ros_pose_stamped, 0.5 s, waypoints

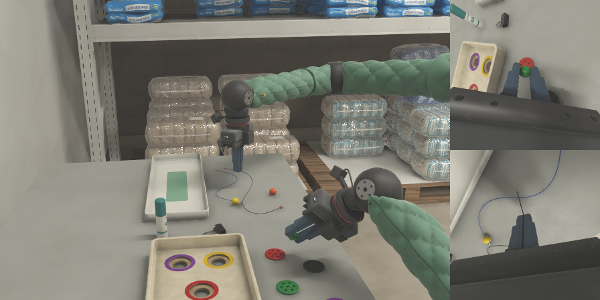R 684 -501 880, 0 0 -100, -72 -69 0, 0. L 676 -100 877, 51 -57 -64, -75 6 -65, 19. Camera 1042 716 1370, -24 -91 -33, -97 26 -2
right_pose: {position: {x: 0.6837, y: -0.5009, z: 0.8805}, orientation: {x: -0.920, y: 0.393, z: 0.003, w: 0.000}}
right_gripper: {position: 0.0005}
left_pose: {position: {x: 0.6763, y: -0.0998, z: 0.8773}, orientation: {x: -0.542, y: 0.726, z: -0.422, w: 0.038}}
left_gripper: {position: 0.0186}

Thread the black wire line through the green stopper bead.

right_pose: {position: {x: 0.7353, y: -0.4596, z: 0.9209}, orientation: {x: -0.978, y: 0.207, z: -0.002, w: 0.001}}
right_gripper: {position: 0.0033}
left_pose: {position: {x: 0.6760, y: -0.0998, z: 0.8776}, orientation: {x: -0.542, y: 0.726, z: -0.422, w: 0.038}}
left_gripper: {position: 0.0000}
